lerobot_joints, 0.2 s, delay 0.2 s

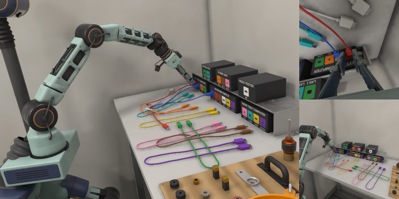R joints -34 41 8 69 -31 41 45, 660 412 57, 57 13 -81, -21 98 0, 21. Torso joints 145. Base. Camera 464 -976 444, -2 95 -32, 99 -3 -14
{"j1.pos": -34.3, "j2.pos": 41.0, "j3.pos": 7.6, "j4.pos": 68.9, "j5.pos": -31.3, "j6.pos": 41.2, "j7.pos": 44.9, "grip.pos": 15, "t1.pos": 144.9, "forward.pos": 0.0, "left.pos": 0.0, "turn_left.pos": 0.0}

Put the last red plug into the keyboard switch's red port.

{"j1.pos": -37.0, "j2.pos": 29.7, "j3.pos": 4.6, "j4.pos": 80.3, "j5.pos": -31.9, "j6.pos": 43.4, "j7.pos": 52.4, "grip.pos": 17, "t1.pos": 144.9, "forward.pos": 0.0, "left.pos": 0.0, "turn_left.pos": 0.0}
